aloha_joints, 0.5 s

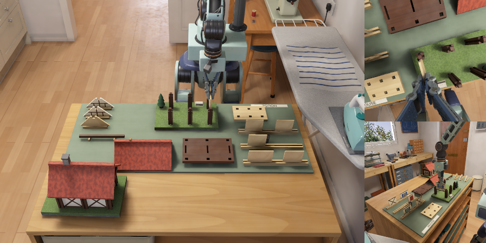R joints 0 14 -2 126 0 38 -3, 405 -12 143, 2 0 -100, 1 -100 0, 3. Torso joints 436. Base. Camera 1638 -92 1069, -75 -2 -66, -2 100 0
[0.005, 0.244, -0.027, 2.207, 0.007, 0.671, -0.048, 0.02, 0.436, 0.000, 0.000, 0.000]

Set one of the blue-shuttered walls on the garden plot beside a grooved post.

[0.009, 0.358, -0.024, 2.242, 0.013, 0.522, -0.053, 0.00, 0.436, 0.000, 0.000, 0.000]
